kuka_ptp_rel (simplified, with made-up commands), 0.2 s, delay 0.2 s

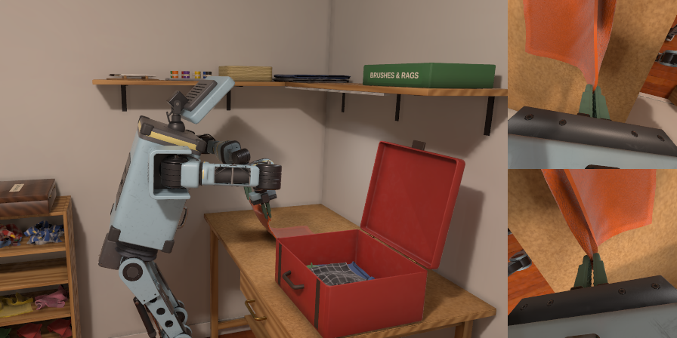R joints 106 14 -99 101 -109 81 0, 470 -5 158, 26 -1 -97, 97 -1 26, 6. L joints 104 52 -92 122 73 -82 -19, 444 217 184, 21 -1 -98, -98 0 -21, 3. Torso joints 468. Base. Camera -112 -1792 767, 27 94 -21, 96 -27 2

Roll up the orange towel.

R: PTP_REL {A1 -1.90, A2 -0.28, A3 -0.75, A4 -0.38, A5 0.31, A6 -0.55, A7 -0.08}
R: GRIP(5.9)
L: PTP_REL {A1 -2.14, A2 -0.61, A3 -0.77, A4 -1.37, A5 1.58, A6 0.11, A7 -0.86}
L: GRIP(0.0)
